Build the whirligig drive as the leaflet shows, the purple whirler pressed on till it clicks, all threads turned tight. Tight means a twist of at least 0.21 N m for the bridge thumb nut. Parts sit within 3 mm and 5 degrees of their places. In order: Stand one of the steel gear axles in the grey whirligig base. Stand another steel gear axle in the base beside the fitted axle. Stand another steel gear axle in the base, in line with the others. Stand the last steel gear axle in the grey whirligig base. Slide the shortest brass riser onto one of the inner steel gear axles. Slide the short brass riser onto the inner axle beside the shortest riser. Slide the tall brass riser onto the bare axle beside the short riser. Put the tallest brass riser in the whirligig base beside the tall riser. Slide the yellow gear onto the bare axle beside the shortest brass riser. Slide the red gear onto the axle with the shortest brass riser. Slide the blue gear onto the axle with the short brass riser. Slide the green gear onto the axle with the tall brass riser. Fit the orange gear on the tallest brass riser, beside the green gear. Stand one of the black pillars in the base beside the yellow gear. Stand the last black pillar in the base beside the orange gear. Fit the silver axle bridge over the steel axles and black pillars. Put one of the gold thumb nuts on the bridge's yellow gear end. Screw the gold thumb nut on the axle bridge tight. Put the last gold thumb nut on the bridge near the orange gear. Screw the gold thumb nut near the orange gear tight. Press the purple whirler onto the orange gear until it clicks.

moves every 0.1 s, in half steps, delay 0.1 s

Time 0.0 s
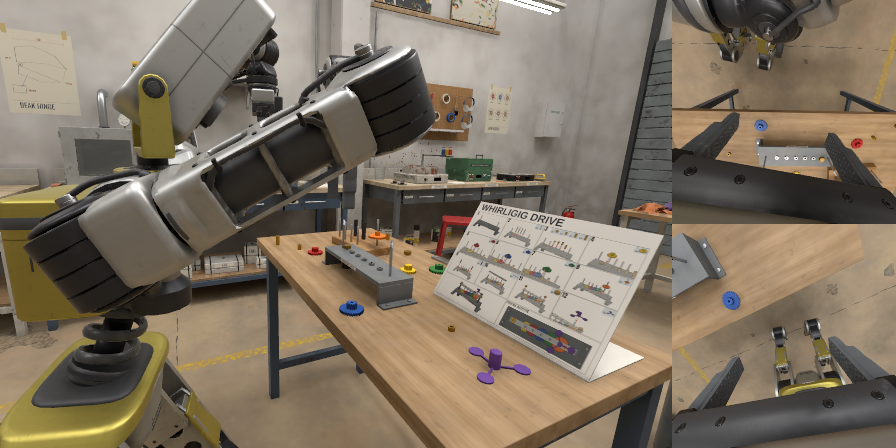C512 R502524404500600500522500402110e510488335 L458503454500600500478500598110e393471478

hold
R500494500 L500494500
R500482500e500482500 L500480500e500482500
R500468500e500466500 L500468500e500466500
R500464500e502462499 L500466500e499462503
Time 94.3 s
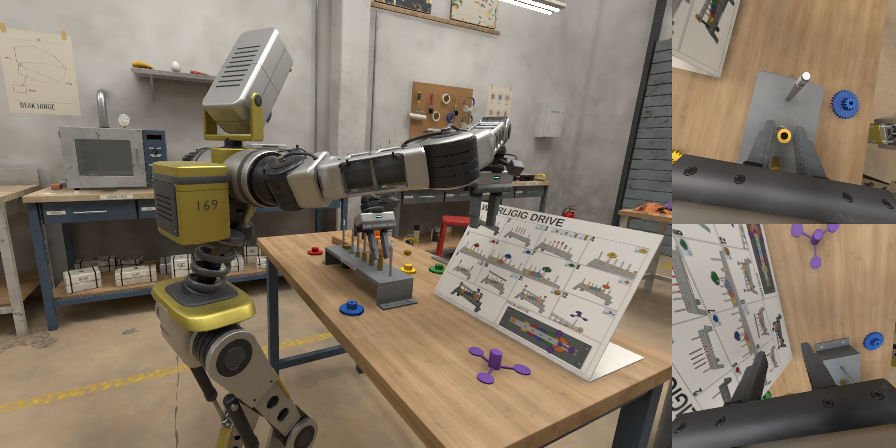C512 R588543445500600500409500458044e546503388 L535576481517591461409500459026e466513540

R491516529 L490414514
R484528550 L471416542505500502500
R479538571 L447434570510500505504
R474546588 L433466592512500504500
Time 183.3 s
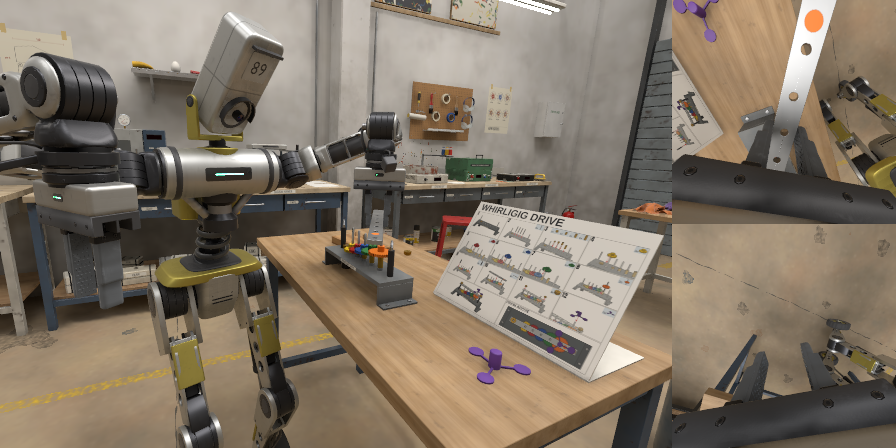C512 R438543338500600500411500547043e370500369 L526542443499600500401500512028e537489511

B500500579
B500500577
B500500574
B500500569
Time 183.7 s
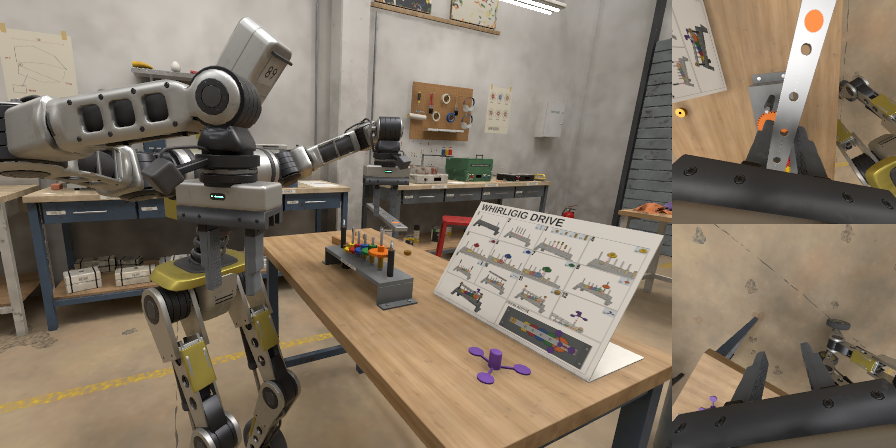C512 R469543346500600500404500527043e399500361 L532542467500600500400500491028e527489540

B500500564
R497500499 B500500559
B500500552
L499498498 B500500545
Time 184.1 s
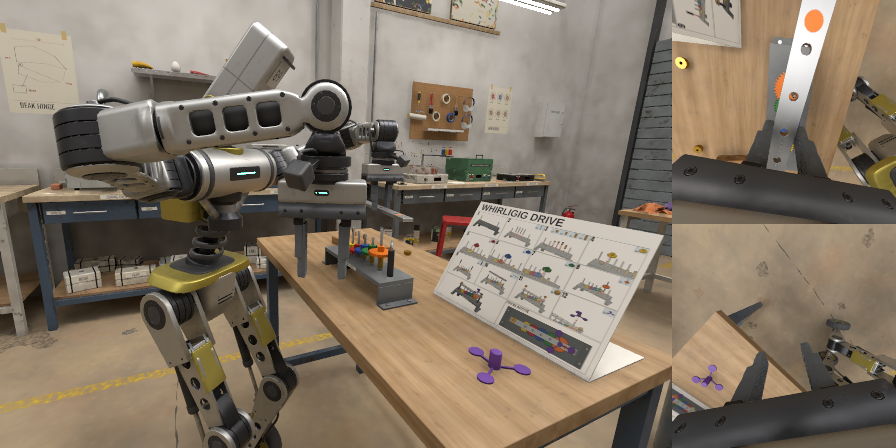C512 R498543361500600500400500505043e424500360 L534542493500600499405500469028e514489561

B500500538
B500500530
R497500499 B500500522
B500500514
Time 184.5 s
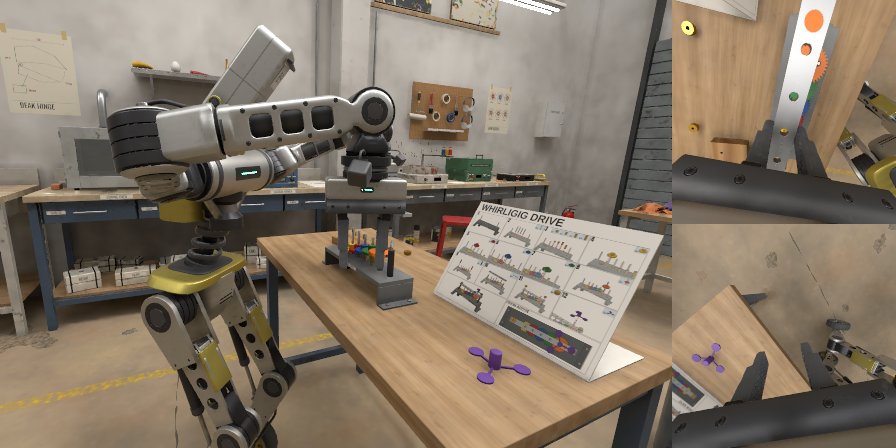C512 R511543371500600499400500494043e439500362 L532542506500600499409500459028e504489571

L499498498
hold
R499500498
hold
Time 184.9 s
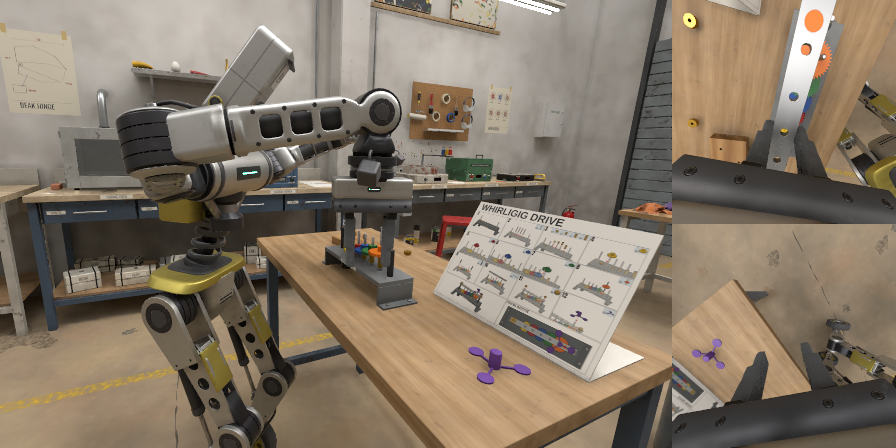C512 R513543372500600500400500492043e442500362 L532542507500600500409500458028e502489573

L500500500
hold
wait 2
L501510497
L502522493500502500500
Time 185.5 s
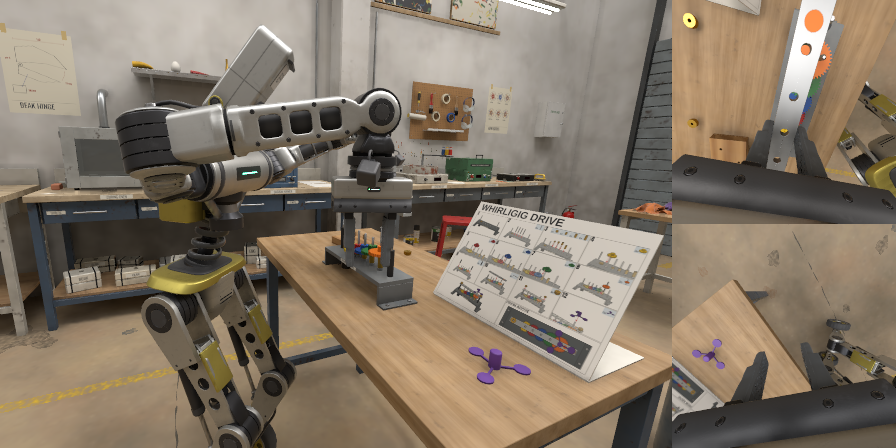C512 R512542372500600500400500492043e442500362 L532543507500600499409500458028e502489573

L502528495
L501526497
L500514500
hold
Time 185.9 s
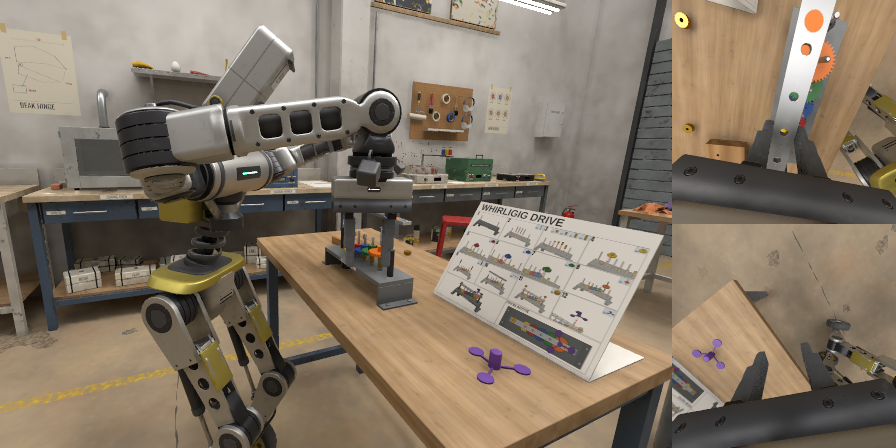C512 R513543372500600500400500492043e442500362 L532549506500600500409500459028e504491573

L500498500
hold
L497500499
L487500494
L474502488
L469506484
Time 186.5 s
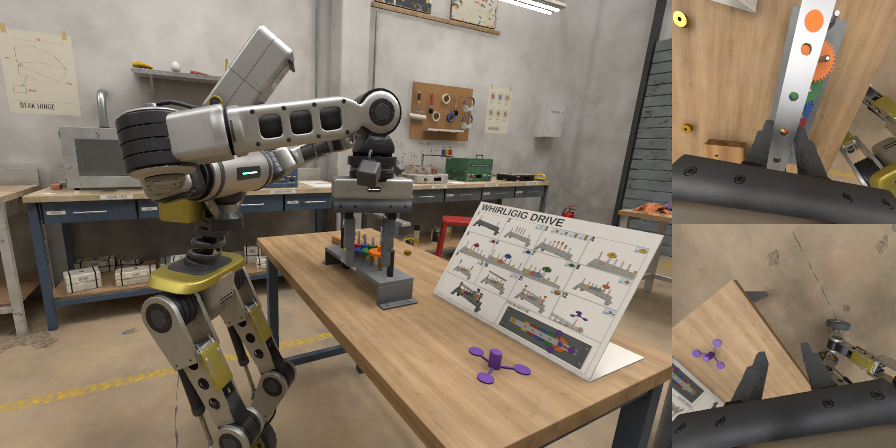C512 R513543372500600500400500492043e442500362 L531549506500600500409500458028e504491573

L469510484
L479516488
L490520495
L497520499
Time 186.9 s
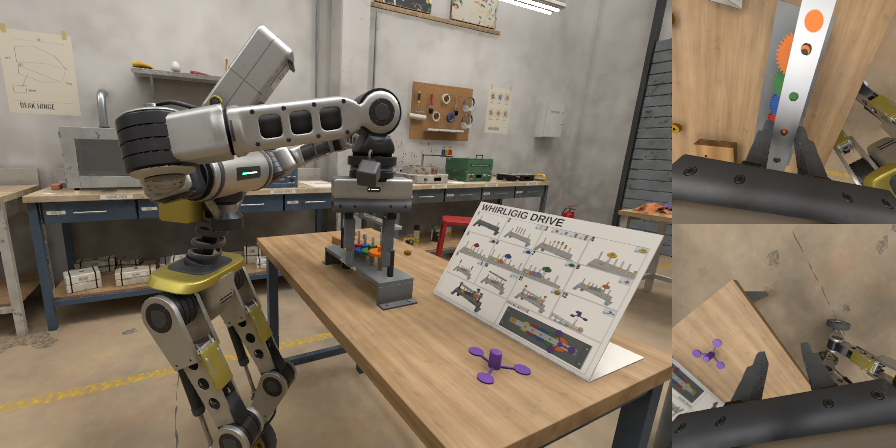C512 R512543372500600500400500492043e442500362 L525551503500600500409500458028e504491572

L500518500
L500518500
L500518500
L500518500
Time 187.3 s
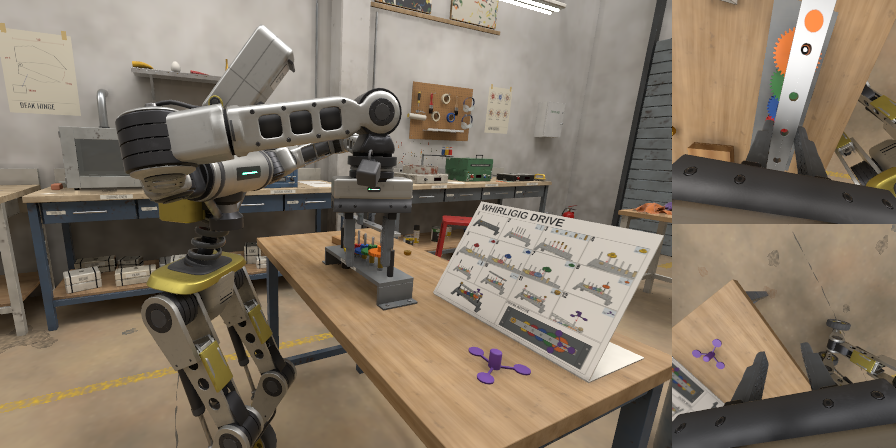C512 R513543372500600500400500492043e442500362 L525556502500600500409500458028e505493572

L500520500
L498520501e501500497
L500516500
L500508500
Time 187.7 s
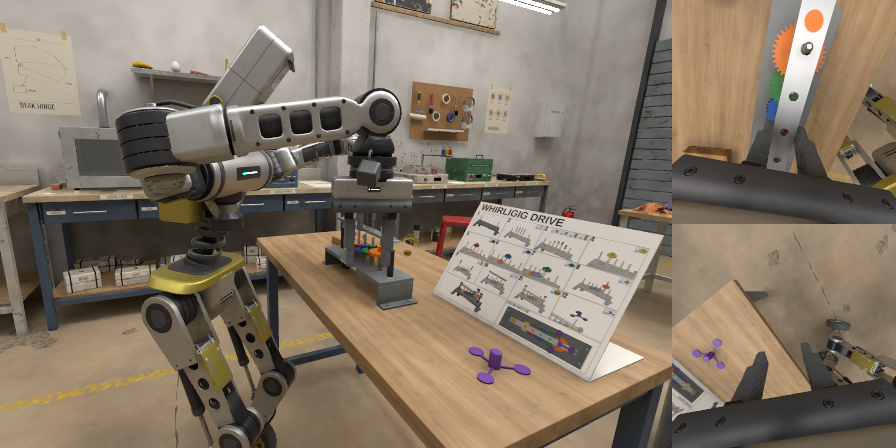C512 R513543372500600500400500492043e442500362 L525560503500600500409499458028e506494571

hold
hold
hold
L500504500
L500508500
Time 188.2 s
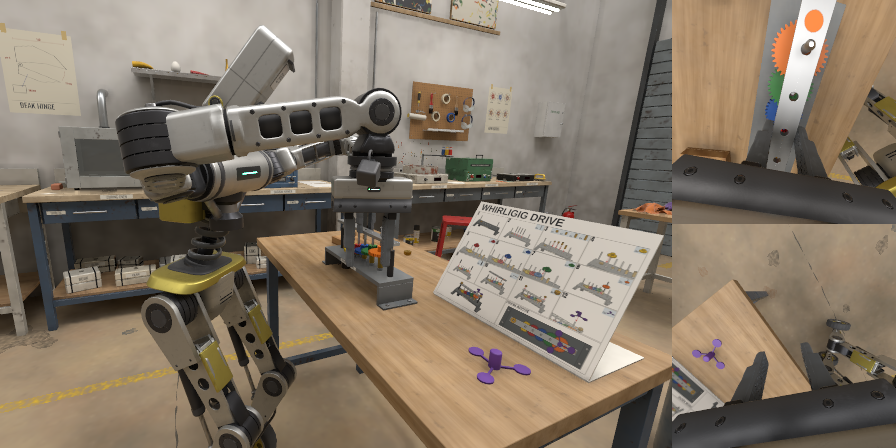C512 R513543372500600500400500492043e442500362 L525562503500600500409500458028e506494571

L500512500
L500514500
L500514500
L500510500
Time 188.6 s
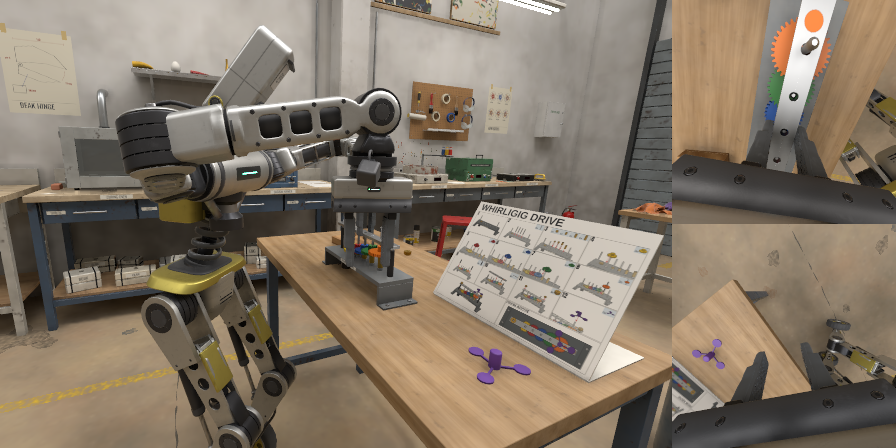C512 R513543372500600500400500492043e442500362 L525564503500600499409499458028e506495571

hold
hold
L500500500
L500502500500500500510
hold
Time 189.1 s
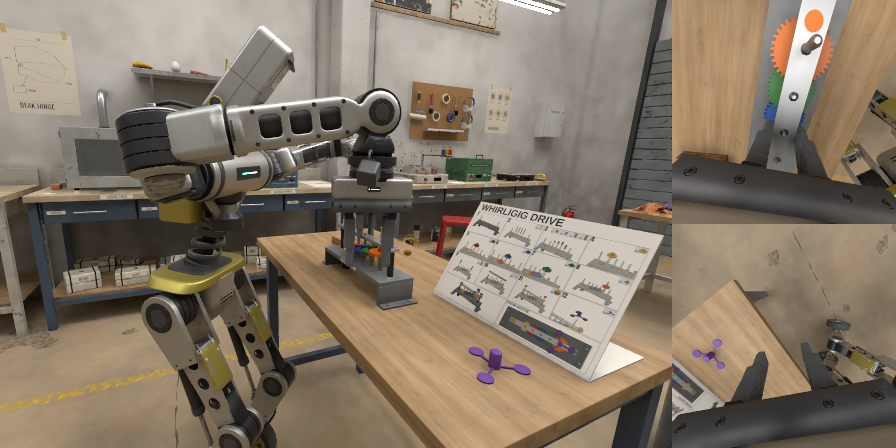C512 R513543372500600500400500492043e442500362 L525566503500600500409500458028e507496571

hold
hold
L500490500
L500474500
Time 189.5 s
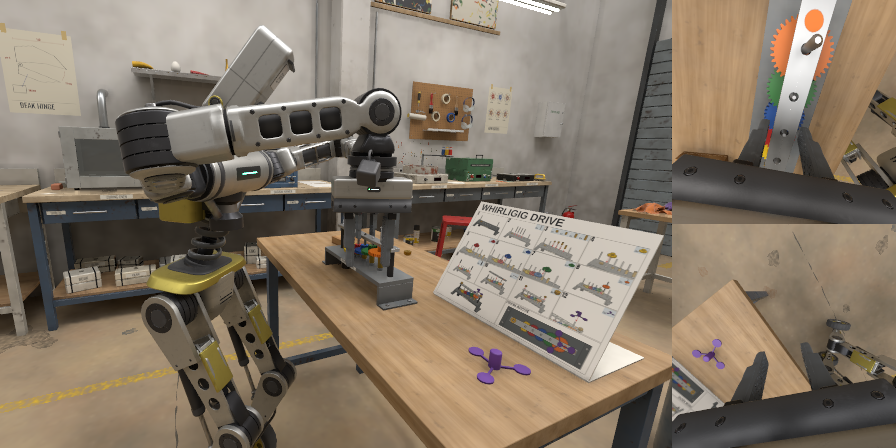C512 R512543372500600500400500492043e442500362 L525566503500600500409500459038e507496571

L509458512
L523448534
L541468560500500500503
L558510579
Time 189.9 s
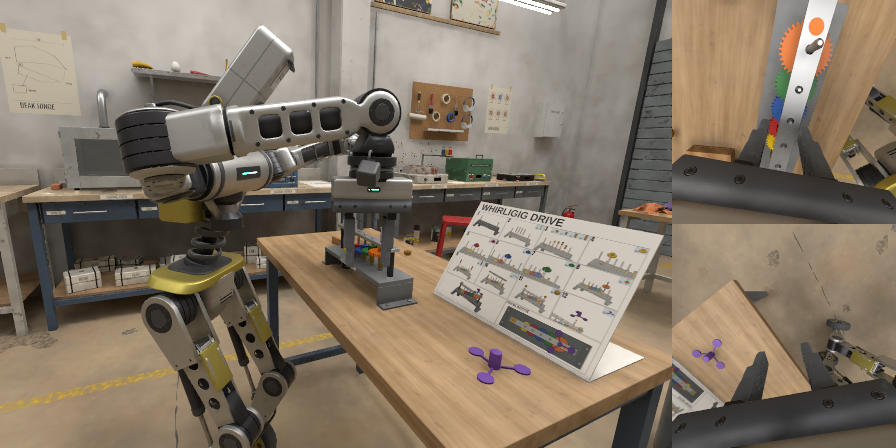C512 R512543372500600500400500492043e442500362 L527558506500600500409500459038e504494574

L567540591e477530542
L568550594e479526535
L568550594502500499504
L566552595
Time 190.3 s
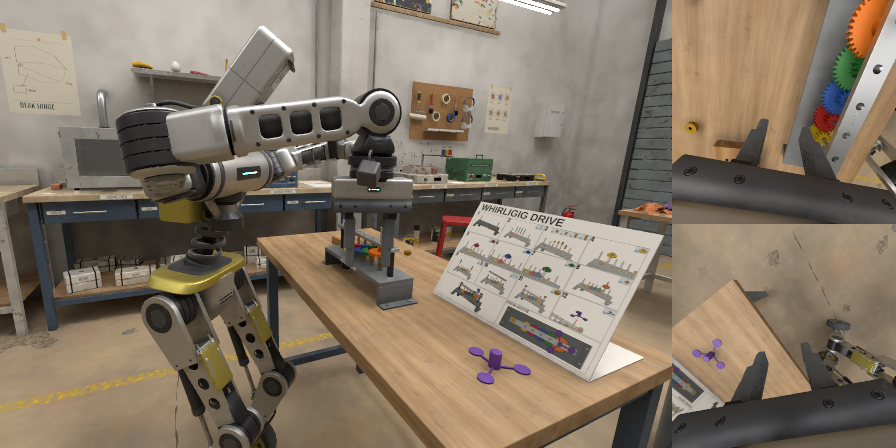C512 R513543372500600500400500492043e442500362 L541563525500600499409499459041e499500583

L568552594
L568550594
L568550594501500497503
L568550594
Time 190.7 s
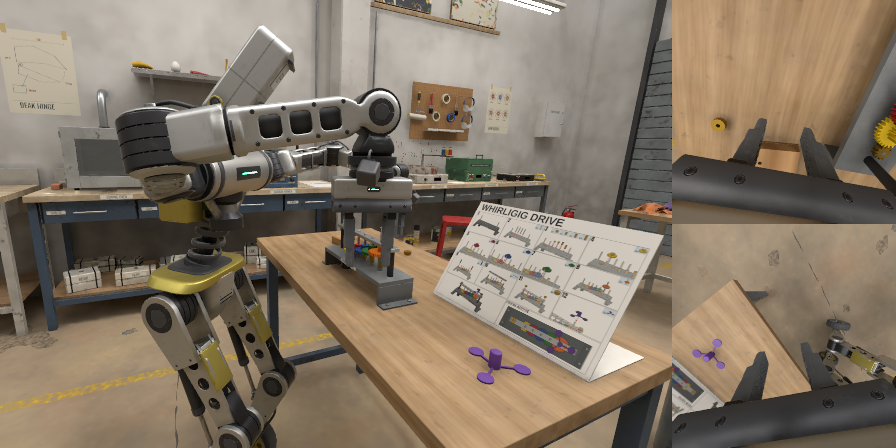C512 R512542372500600500400500492043e442500362 L556575545499600500409499458045e498506586

L566548589
L561542580
L548534563e528520471
L534524541e522510473
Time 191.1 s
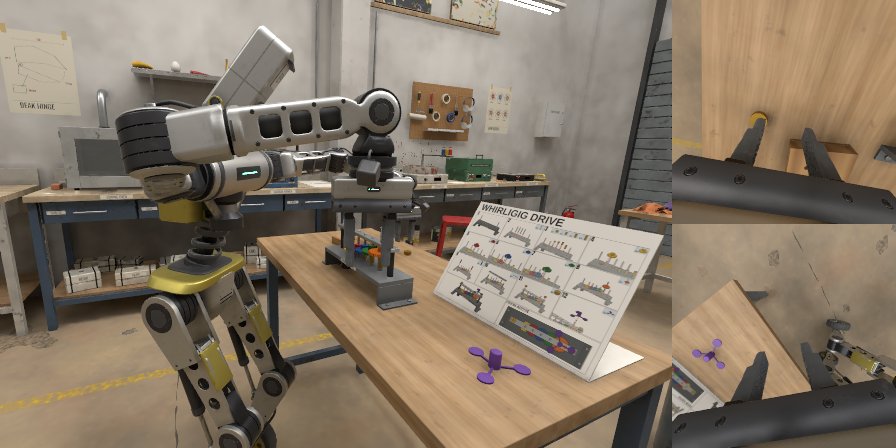C512 R513543372500600500400500492043e442500362 L570585565500600500409500458048e502512583

L520512520499500498503e514510484
L509504507e504504494
Le500500500
hold
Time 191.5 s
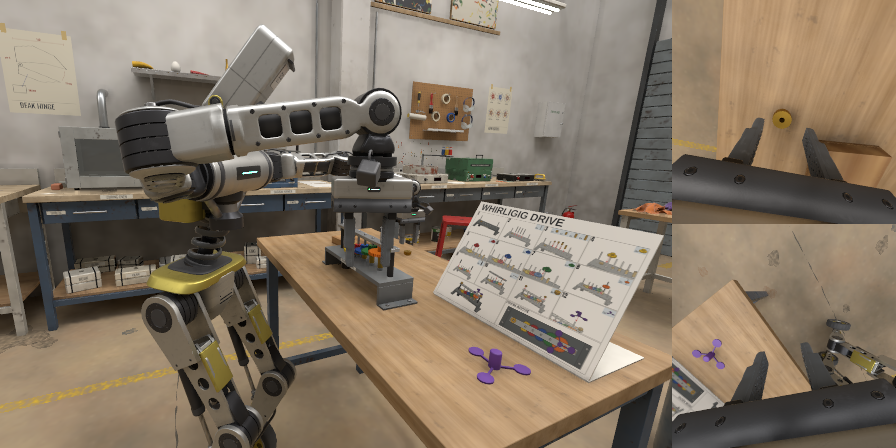C512 R513543372500600500400500492043e442500362 L574589572500600500409500458051e505514579

hold
hold
hold
L501516502
L501534504501500502500
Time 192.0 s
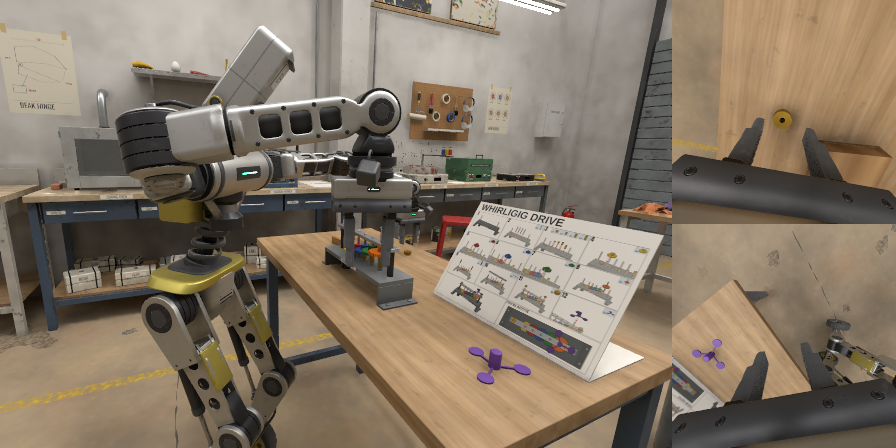C512 R512542372500600500400500492043e442500362 L574589572501600500409500458051e505514579

L503542503
L503540501
L500530500
L500520500
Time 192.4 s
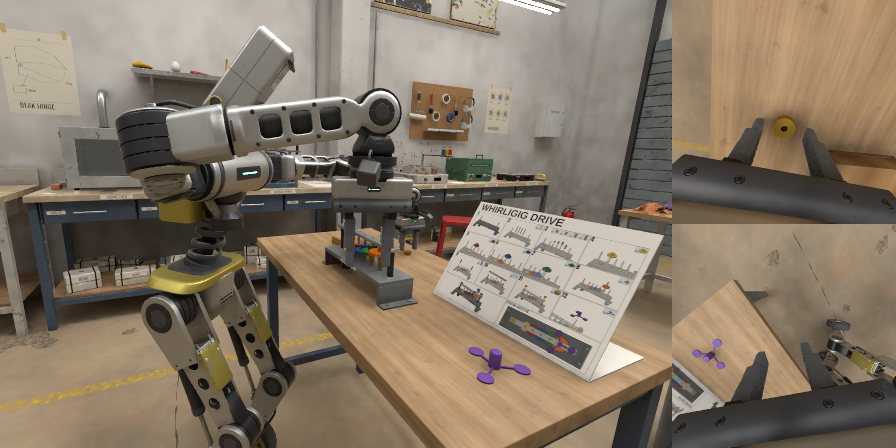C512 R513543372500600500400500492043e442500362 L575597572500600500409500458051e507518576

L500510500
hold
L500500500
L500500500500500500460
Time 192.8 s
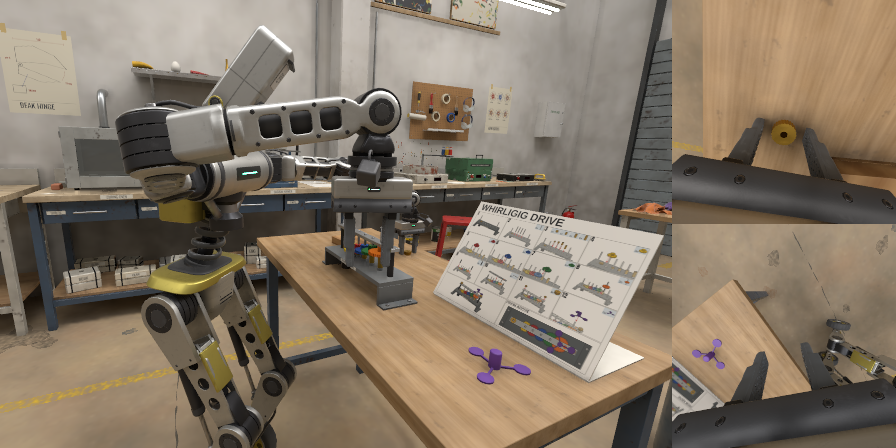C512 R513543372500600500400500492043e442500362 L575600572500600500409500458051e507520576

L500500500500500500460
L500500500500500500460
L500500500500500500490
L500500500500500500490
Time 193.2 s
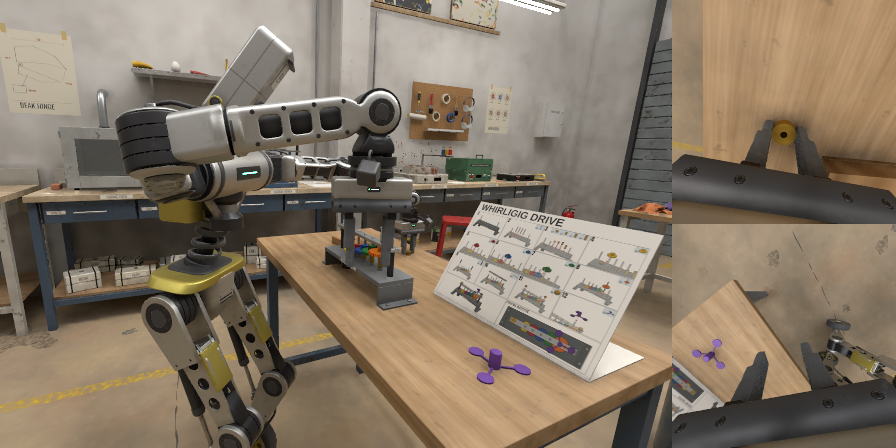C512 R512543372500600500400500492043e442500362 L575600572500600500409500458028e507520576

L500500500500500500490
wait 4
L500482500
L497460499
L489432493
L478414487500498500500
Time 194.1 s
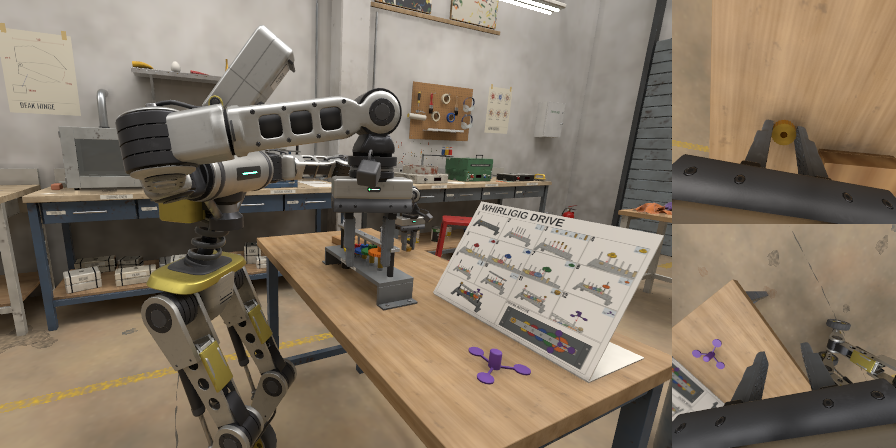C512 R513543372500600500400500492043e442500362 L574594572500600500409500458028e506517577

L467418480500482500500
L460434476500464500500
L460454476500444500500
L462466478498428501500e475484524
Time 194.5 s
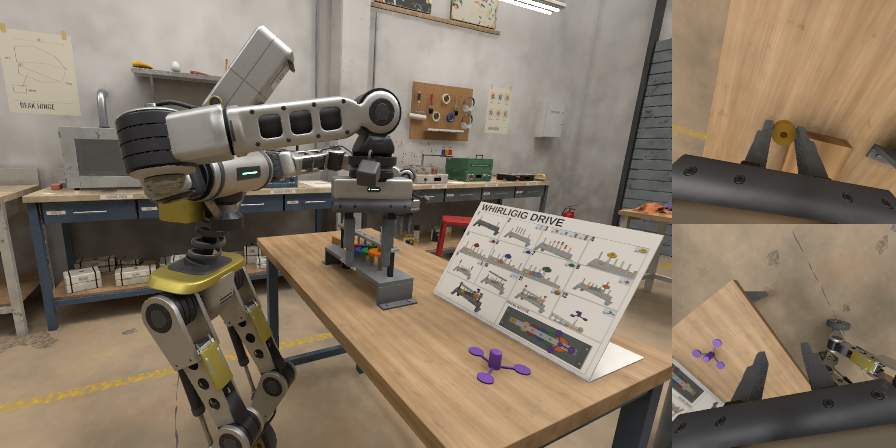C512 R512543372500600500400500492043e442500362 L568579568501600500416501446028e499509586

L454470472498422501500e474482522
L443468465501420502500e467490527
L438466463501420502500e467498527
L438464463500420500500e468498524
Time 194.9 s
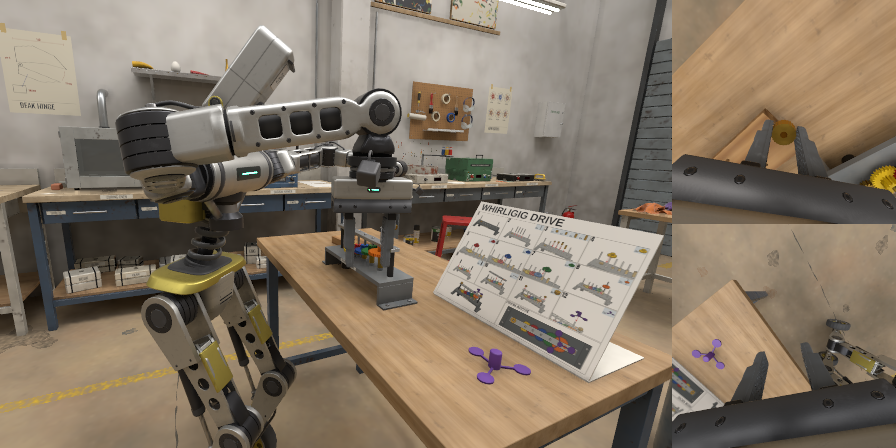C512 R512542372500600500400500492043e442500362 L556570561500600501464501407028e492506591

L435464462498420501500
L434464460498418501500
L434466460498418501500
L434466460500420500500
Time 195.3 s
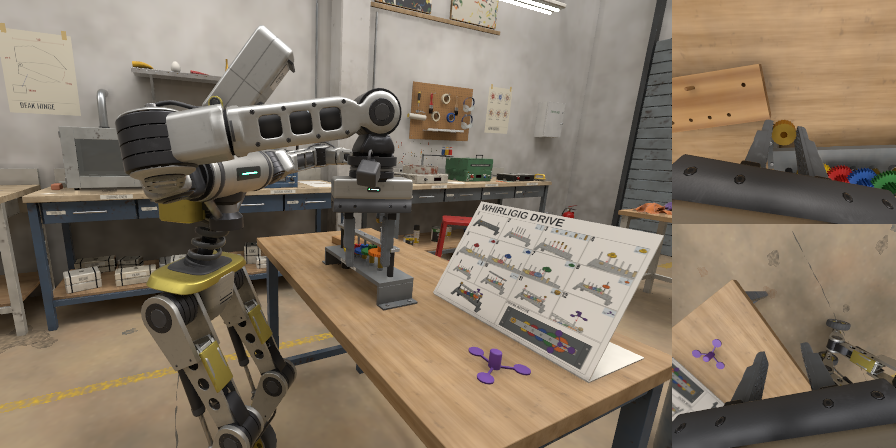C512 R512543372500600500400500492043e442500362 L543563554501600500517500401028e485507597

L435464462501420502500
L435464462499420503500
L434464460498420501500
L436464459498420501500e492486503
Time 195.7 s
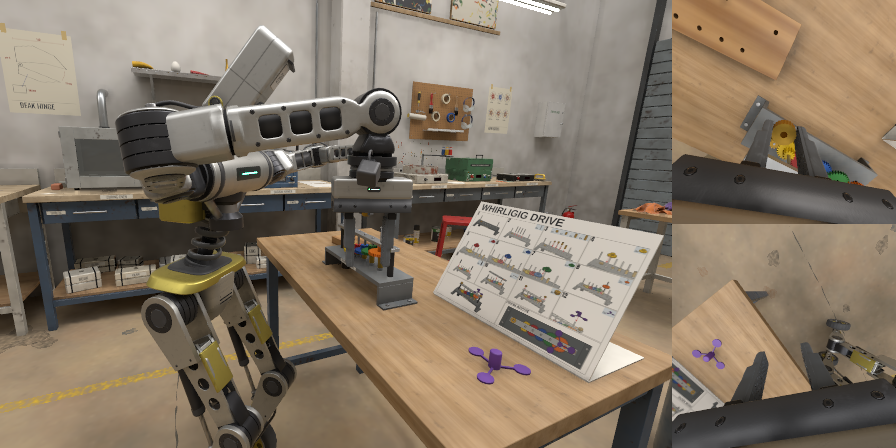C512 R512543372500600500400500492043e442500362 L529556545501600500569500428028e481508599

L440466462498420501500
L442472463499422503500
L451486469499434503500
L462502478500450500500
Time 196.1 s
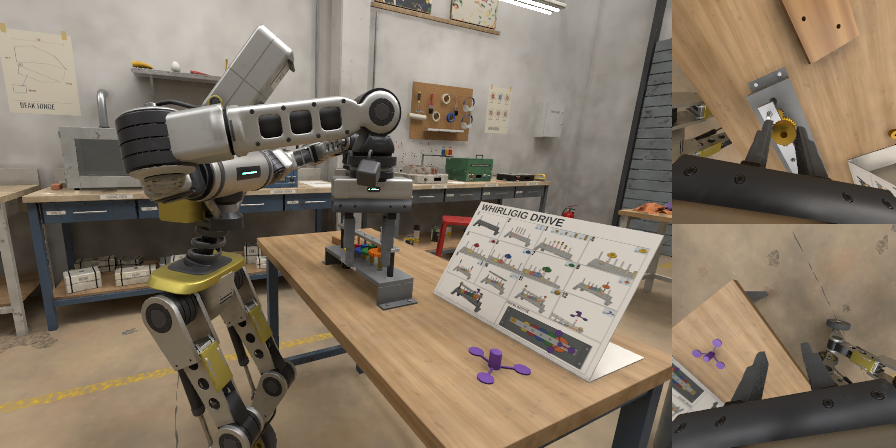C512 R512543372500600500400500492043e442500362 L514548536501600500599499485028e480505599

L476518485500472500500
L489528493
L497520497
hold
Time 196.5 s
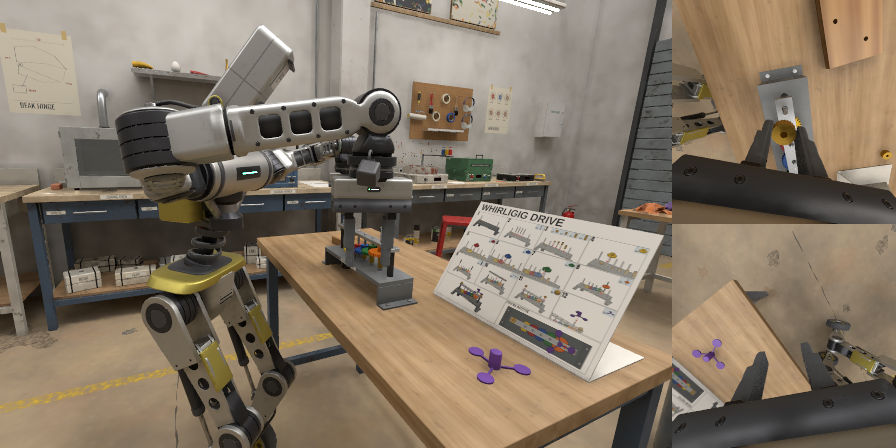C512 R512543372500600500400500492043e442500362 L509553533501600500600499503028e481505599

L500500500
hold
L501500502
L499504509
L500510517
L499514515
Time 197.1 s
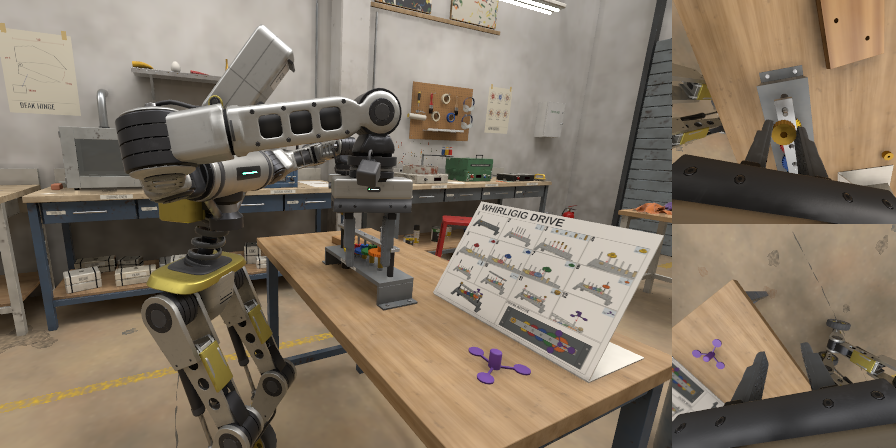C512 R513543372500600500400500492043e442500362 L509553534501600500600499503028e480507600

L500516511
L499516504
L499516503
L500516500
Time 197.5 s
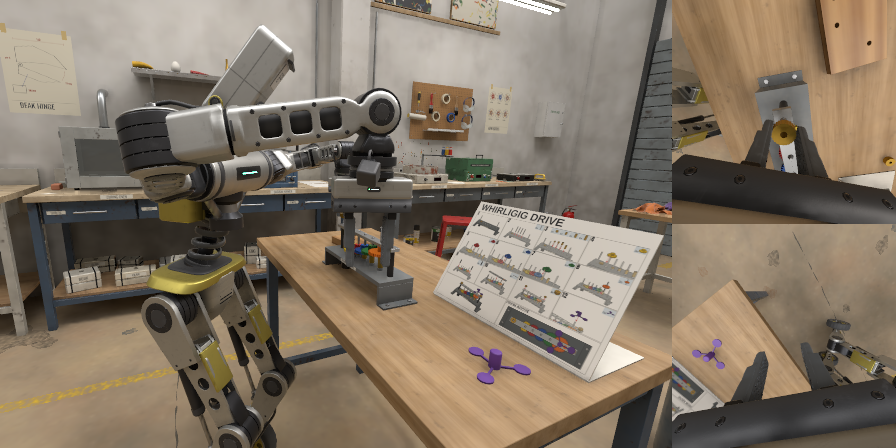C512 R512543372500600500400500492043e442500362 L509556537501600500600499503028e478510601

L500516500
L500518500
L500516500
L500508500
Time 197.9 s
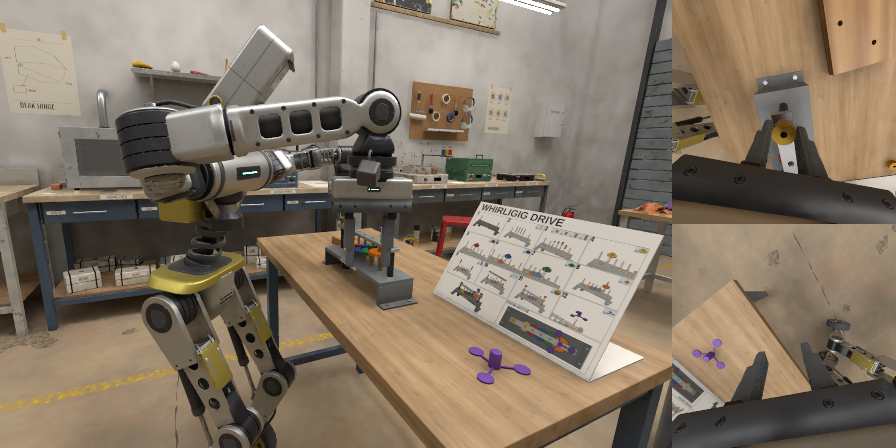C512 R512543372500600500400500492043e442500362 L509560537501600500600499503028e478511602

hold
hold
L500502500500550500500
L500502500500598500500
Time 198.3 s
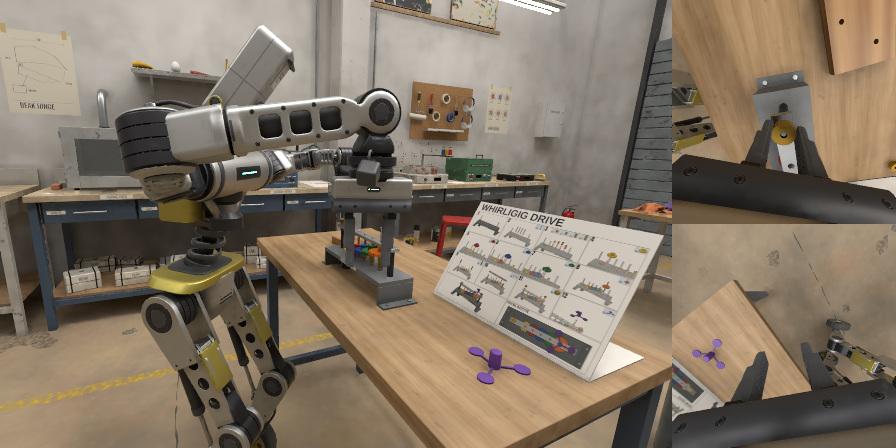C512 R512543372500600500400500492043e442500362 L509561537501600500600499498028e478511602

L500502500500616500500
L499502498500620500500
L499502498500620500500e499494498
L499502498500620500500
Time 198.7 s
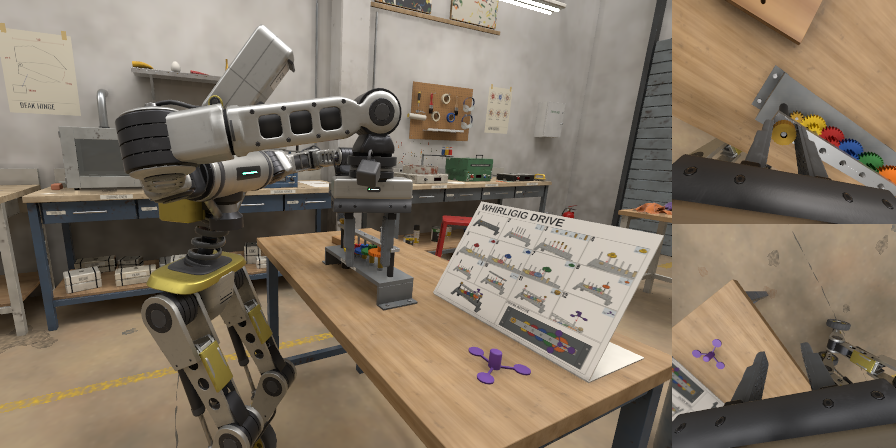C512 R512543372500600500400500492043e442500362 L509561537501600500572499430028e478511602

L499502498500620500500
L497502499501620502500
L497502499500620500500
L497502499500620500500
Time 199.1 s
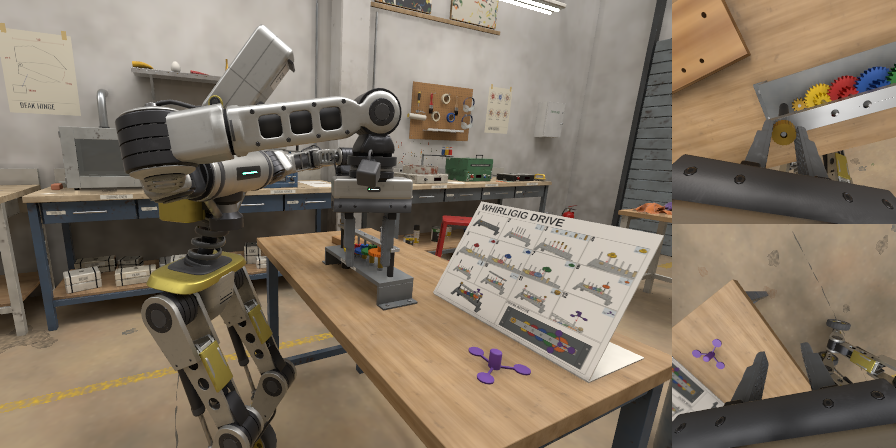C512 R513543372500600500400500492043e442500362 L510561536500600499479499402028e478511601

L497502499501620502500
L497502499501620502500e500492500
L497502499500620500500
L496502501500620500500
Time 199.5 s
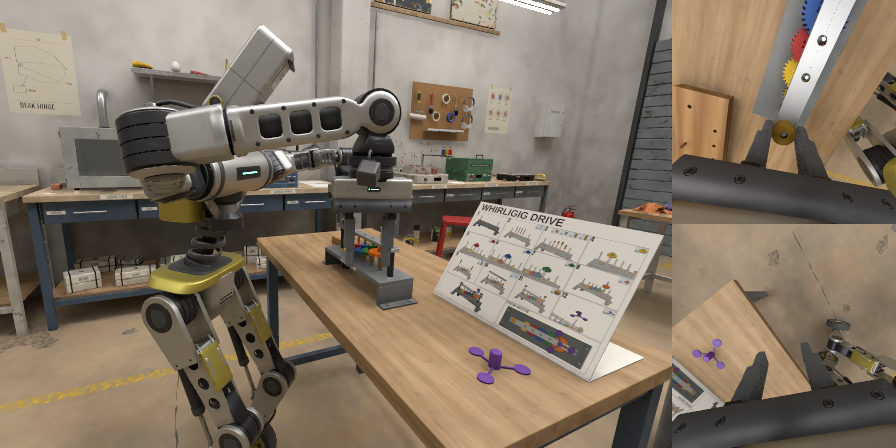C512 R512543372500600500400500492043e442500362 L509561536500600500410500455028e478510601

L496502501500620500500
L496502501500618500500
L498502501500618500500
L498502501500620500500
